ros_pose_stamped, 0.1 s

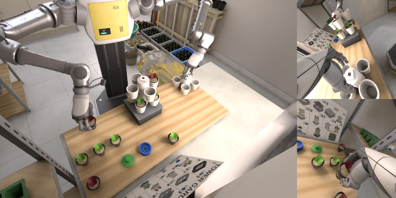R 643 -252 168, 1 0 -100, 90 -43 1, 40, tips 14 22 134, 25 78 135, 6 77 135, -11 45 63. L 469 391 128, 0 0 -100, -53 85 0, 75, tips 11 -5 134, 26 -96 135, 7 -97 136, -11 -43 71. Camera 1094 -166 795, -59 27 -76, 38 92 3
right_pose: {position: {x: 0.6431, y: -0.2518, z: 0.1680}, orientation: {x: 0.846, y: 0.534, z: 0.005, w: 0.000}}
right_gripper: {position: 0.0396}
right_thumb: {thumb_x: 0.0139, thumb_y: 0.0216, thumb_z: 0.1336}
right_index: {index_x: 0.0255, index_y: 0.0782, index_z: 0.1353}
right_middle: {middle_x: 0.0064, middle_y: 0.0766, middle_z: 0.1349}
right_ring: {ring_x: -0.0109, ring_y: 0.0446, ring_z: 0.0628}
left_pose: {position: {x: 0.4687, y: 0.3909, z: 0.1279}, orientation: {x: 0.278, y: -0.961, z: -0.001, w: 0.002}}
left_gripper: {position: 0.0751}
left_thumb: {thumb_x: 0.0111, thumb_y: -0.0053, thumb_z: 0.1342}
left_index: {index_x: 0.0261, index_y: -0.0962, index_z: 0.1353}
left_middle: {middle_x: 0.0065, middle_y: -0.0969, middle_z: 0.1356}
left_ring: {ring_x: -0.0108, ring_y: -0.0433, ring_z: 0.0712}

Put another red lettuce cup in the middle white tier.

right_pose: {position: {x: 0.6361, y: -0.2279, z: 0.2173}, orientation: {x: 0.839, y: 0.545, z: -0.002, w: 0.000}}
right_gripper: {position: 0.0246}
right_thumb: {thumb_x: 0.0140, thumb_y: 0.0323, thumb_z: 0.1318}
right_index: {index_x: 0.0245, index_y: 0.0724, index_z: 0.1344}
right_middle: {middle_x: 0.0064, middle_y: 0.0705, middle_z: 0.1332}
right_ring: {ring_x: -0.0109, ring_y: 0.0454, ring_z: 0.0608}
left_pose: {position: {x: 0.4688, y: 0.3910, z: 0.1280}, orientation: {x: 0.278, y: -0.960, z: -0.001, w: 0.002}}
left_gripper: {position: 0.0753}
left_thumb: {thumb_x: 0.0110, thumb_y: -0.0056, thumb_z: 0.1342}
left_index: {index_x: 0.0261, index_y: -0.0964, index_z: 0.1353}
left_middle: {middle_x: 0.0065, middle_y: -0.0973, middle_z: 0.1356}
